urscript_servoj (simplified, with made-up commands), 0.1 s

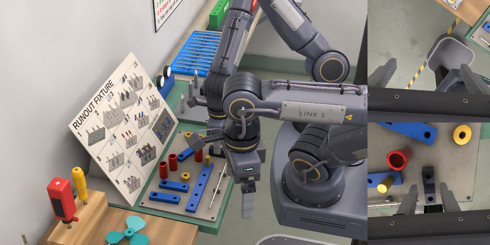R joints -15 46 19 117 -51 41 78, 348 -22 850, -1 0 -100, -4 -100 0, 38. L joints -23 -31 -33 110 -36 93 16, 209 415 1110, 0 0 -100, 42 -91 0, 110. Torso joints 516. Base. Camera 102 1078 1775, 25 -76 -59, -96 -28 -4
right: servoj([-0.2560, 0.8113, 0.3345, 2.0478, -0.8921, 0.7206, 1.3586])
right: rq_move(167)
left: servoj([-0.4078, -0.5386, -0.5715, 1.9257, -0.6317, 1.6278, 0.2823])
left: rq_move(0)
set_torso([0.516])
set_base([0.000, 0.000, 0.0000])

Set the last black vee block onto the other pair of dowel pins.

right: servoj([-0.2582, 0.8560, 0.3081, 2.0484, -0.9445, 0.6804, 1.3969])
set_base([0.000, 0.000, -0.0001])
